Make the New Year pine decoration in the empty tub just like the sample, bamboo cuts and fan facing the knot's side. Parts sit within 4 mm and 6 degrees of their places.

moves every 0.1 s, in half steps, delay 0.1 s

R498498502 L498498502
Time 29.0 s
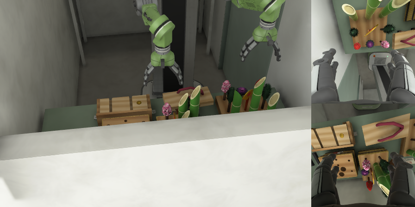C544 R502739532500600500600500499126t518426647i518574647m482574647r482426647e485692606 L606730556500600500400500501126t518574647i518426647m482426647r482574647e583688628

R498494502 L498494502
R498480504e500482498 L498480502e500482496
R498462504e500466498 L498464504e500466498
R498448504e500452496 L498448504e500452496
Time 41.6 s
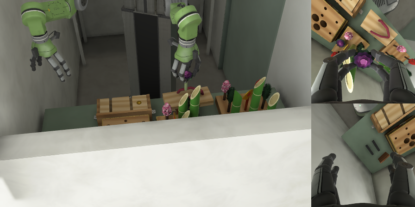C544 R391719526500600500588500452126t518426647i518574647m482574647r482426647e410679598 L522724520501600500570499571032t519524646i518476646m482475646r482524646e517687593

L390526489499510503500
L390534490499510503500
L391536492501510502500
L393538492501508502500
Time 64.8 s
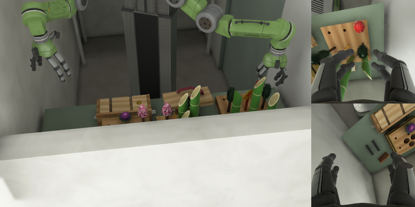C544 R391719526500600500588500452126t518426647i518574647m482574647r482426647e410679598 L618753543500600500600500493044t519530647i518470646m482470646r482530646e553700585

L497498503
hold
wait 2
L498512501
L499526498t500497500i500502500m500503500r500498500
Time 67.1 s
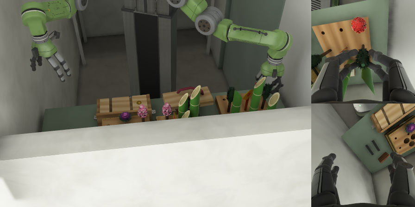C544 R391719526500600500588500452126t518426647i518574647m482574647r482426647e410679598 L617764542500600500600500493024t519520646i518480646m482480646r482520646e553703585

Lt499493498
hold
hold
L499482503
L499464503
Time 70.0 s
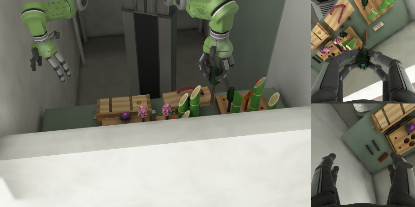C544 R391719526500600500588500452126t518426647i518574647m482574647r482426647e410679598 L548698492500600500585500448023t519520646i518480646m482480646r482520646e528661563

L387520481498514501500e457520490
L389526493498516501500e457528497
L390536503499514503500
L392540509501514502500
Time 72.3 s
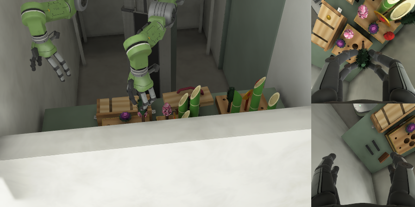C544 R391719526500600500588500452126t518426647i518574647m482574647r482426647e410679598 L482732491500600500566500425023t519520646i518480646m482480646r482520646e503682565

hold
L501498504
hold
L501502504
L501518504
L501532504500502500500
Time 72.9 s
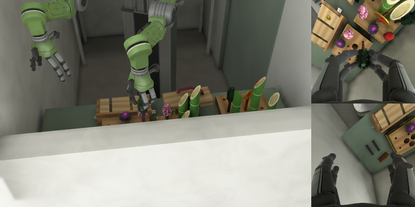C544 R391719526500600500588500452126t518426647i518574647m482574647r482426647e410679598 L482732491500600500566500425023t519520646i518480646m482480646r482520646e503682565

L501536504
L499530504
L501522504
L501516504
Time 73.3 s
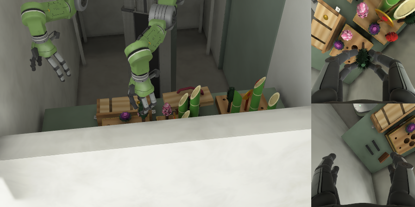C544 R391719526500600500588500452126t518426647i518574647m482574647r482426647e410679598 L482739492500600500566500425023t519520646i518480646m482480646r482520646e503685566

L501514502
L499514503
L501512502
L501514502
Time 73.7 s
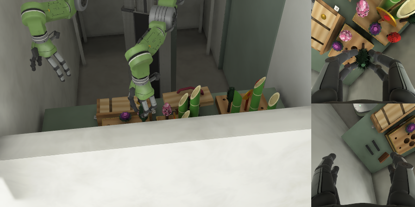C544 R391719526500600500588500452126t518426647i518574647m482574647r482426647e410679598 L482743492500600500566500425023t519520646i518480646m482480646r482520646e503687566

hold
hold
hold
hold
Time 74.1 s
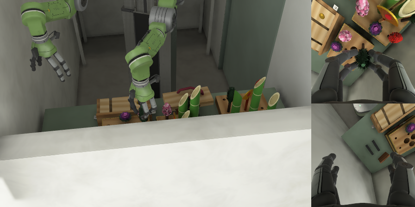C544 R391719526500600500588500452126t518426647i518574647m482574647r482426647e410679598 L482745492500600500566500425023t519520646i518480646m482480646r482520646e503688566

L499512504
L501528502
L501542502
L501542502
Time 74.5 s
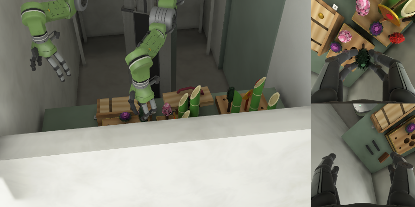C544 R391719526500600500588500452126t518426647i518574647m482574647r482426647e410679598 L482747492500600500566500425023t519520646i518480646m482480646r482520646e503689566

L501536504
L501522502t500494498i500509497m500509497r500491497
L501510502t500498499i500503499m500503499r500497499
Lt500501500i500499500m500499500r500501500
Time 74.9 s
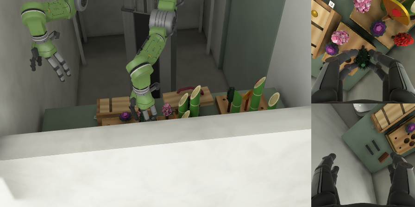C544 R391719526500600500588500452126t518426647i518574647m482574647r482426647e410679598 L482755492500600500566500425024t519520646i518480646m482480646r482520646e503692566

Lt500501500i500499500m500499500r500501500
Lt500502500i500498500m500498500r500502500
Lt500502500i500498500m500498500r500502500
Lt500504500i500496500m500496500r500504500
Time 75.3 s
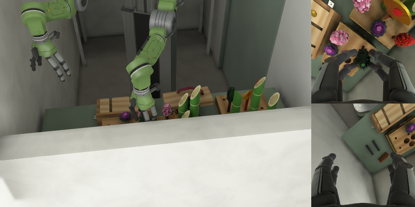C544 R391719526500600500588500452126t518426647i518574647m482574647r482426647e410679598 L482755492500600500566500425027t519522646i518478646m482478646r482522646e503692566

Li500497500m500497500r500503500
Lr500503500
Lt499501500i500498500m500498500
Lt499501500
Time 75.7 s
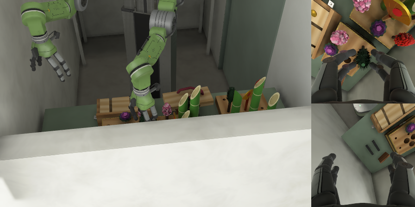C544 R391719526500600500588500452126t518426647i518574647m482574647r482426647e410679598 L482755492500600500566500425035t519526646i518475646m482475646r482525646e503692566

Lr500501500
hold
hold
hold
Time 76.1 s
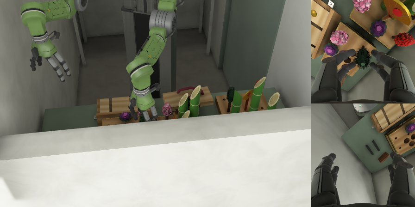C544 R391719526500600500588500452126t518426647i518574647m482574647r482426647e410679598 L482755492500600500566500425037t518526646i518474646m482473646r482526646e503692566

hold
hold
hold
hold
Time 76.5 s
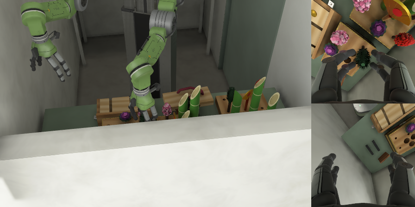C544 R391719526500600500588500452126t518426647i518574647m482574647r482426647e410679598 L482755492500600500566500425037t518526646i518474646m482473646r482526646e503692566

hold
hold
hold
hold
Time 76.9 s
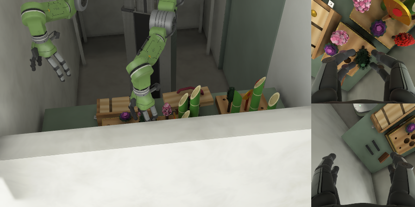C544 R391719526500600500588500452126t518426647i518574647m482574647r482426647e410679598 L482755492500600500566500425037t518526646i518474646m482473646r482526646e503692566

hold
hold
L501482502t500504500i500496500m500497500r500504500
L501466502t500498500i500502500m500502500r500498500
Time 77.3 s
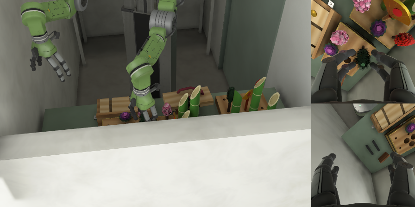C544 R391719526500600500588500452126t518426647i518574647m482574647r482426647e410679598 L482755492500600500566500425037t518526646i518474646m482473646r482526646e503692566

L501450502t500495500i500504500m500504500r500496500
L502444506t500490500i500510500m500510500r500490500
L509444516500496500500t500498499i500505499m500505499r500495499
L520450531500492500500t500500501i500500501m500501500r500500501
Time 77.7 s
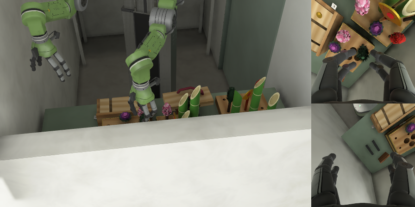C544 R391719526500600500588500452126t518426647i518574647m482574647r482426647e410679598 L482747492500600500566500425030t518523646i518477646m482476646r482524646e503689567

L540466554500486500500t500497501i500503501m500503501r500497501
L557478574500482500500t500497500i500503500m500503500r500497500
L567490588502480499500t500499500i500502500m500501500r500498500
L572496590502480499500t500498499i500502499m500502499r500498499
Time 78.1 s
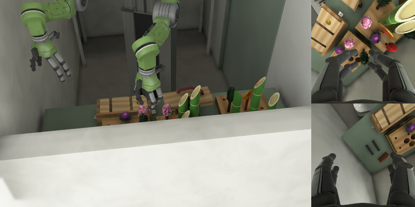C544 R391720526500600500588500452126t518426647i518574647m482574647r482426647e410679598 L489739501500600499572499431023t518519647i518480647m482480647r482520647e508688577

L576502587502480499500t500494499i500507498m500506498r500493498
L581506579502482499500t500499500i500501500m500501500r500498500
L591508562502484499500t500497499i500506499m500505499r500494499
L600512546502488499500t500502500i500497501m500498501r500503501
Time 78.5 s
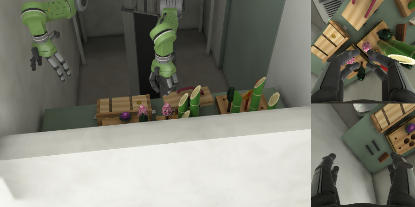C544 R391719527500600500588500452126t518426647i518574647m482574647r482426647e410679598 L505739519500600499581499441015t518516646i518485645m482484645r482515645e514690595

L608512531t500501501m500498501
L610512522502500499500t500502501
L610512522502506499500
L610514528501508497500
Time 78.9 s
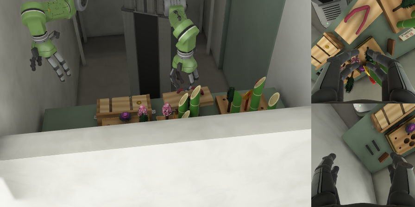C544 R391719526500600500588500452126t518426647i518574647m482574647r482426647e410679598 L526741525499600499584500445019t518518647i518483646m482483646r482517646e516691601

L501498502500500500500
L455492491
hold
hold
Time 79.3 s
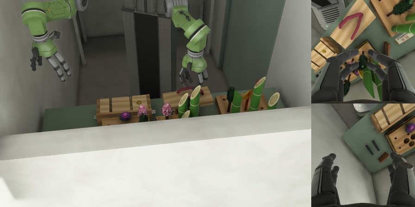C544 R391719526500600500588500452126t518426647i518574647m482574647r482426647e410679598 L532741526498600500583501444020t518518647i518482646m482482646r482518646e517692601

hold
L503500501
L515504495499504498500
L531506490499506498500
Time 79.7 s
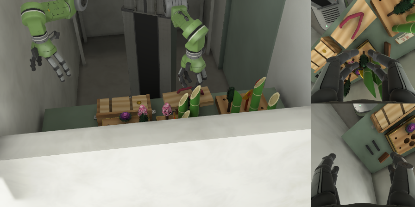C544 R391719526500600500588500452126t518426647i518574647m482574647r482426647e410679598 L532742526499600500583501444020t518518647i518482646m482482646r482518646e517692601

L555510495499510498500
L576512510500512500500
L592512526500512500500
L599510540499510498500
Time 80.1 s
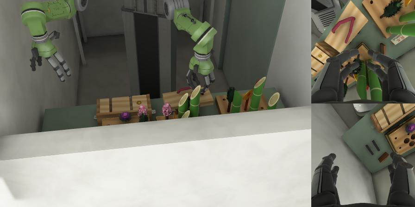C544 R391719526500600500588500452126t518426647i518574647m482574647r482426647e410679598 L542744526499600500579500439020t518518647i518482646m482482646r482518646e519694598

L599510549499508498500
L598510551499508498500
L599510549499508498500
L600512544499510498500
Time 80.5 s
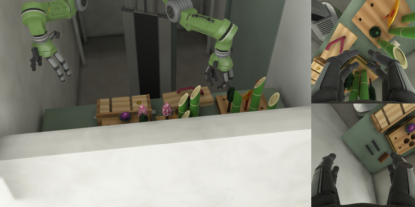C544 R391719527500600500588500452126t518426647i518574647m482574647r482426647e410679598 L562746534499600500575501434020t518518647i518482646m482482646r482518646e522696599

L601516535501510497500
L603520528501510497500
L601524523499510498500
L593528515499510498500
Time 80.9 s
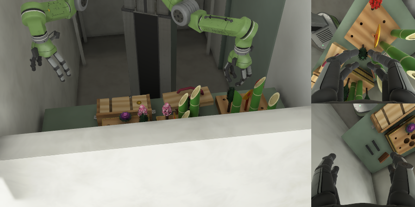C544 R391719526500600500588500452126t518426647i518574647m482574647r482426647e410679598 L583750542499600500570501429020t518518647i518482646m482482646r482518646e530698595

L568532504501508497500
L544534494501506497500
L519530494499504498500
L505522496
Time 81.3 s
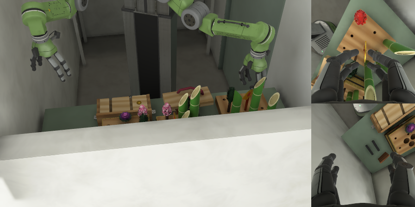C544 R391719526500600500588500452126t518426647i518574647m482574647r482426647e410679598 L599757543499600501566501425020t518518647i518482646m482482646r482518646e539700590

L498514501
L497506503
L498502501
L498500501
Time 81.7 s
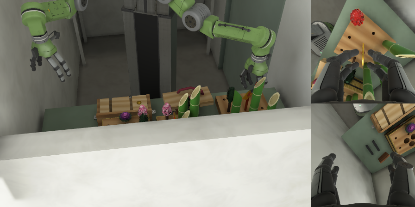C544 R391719526500600500588500452126t518426647i518574647m482574647r482426647e410679598 L599760542499600500565501424020t518518647i518482646m482482646r482518646e539701590

hold
hold
hold
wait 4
L497510503
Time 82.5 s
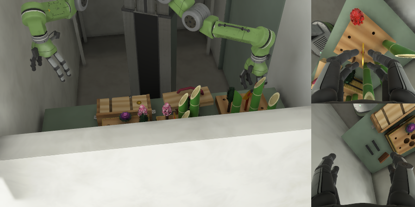C544 R391719526500600500588500452126t518426647i518574647m482574647r482426647e410679598 L599760542500600500565500424020t518518647i518482646m482482646r482518646e539701590

L497522503t500497500i500502500m500502500r500498500
L499536503t500495500i500504500m500504500r500496500
L501538502t500495500
L499534503i500504500m500504500r500496500
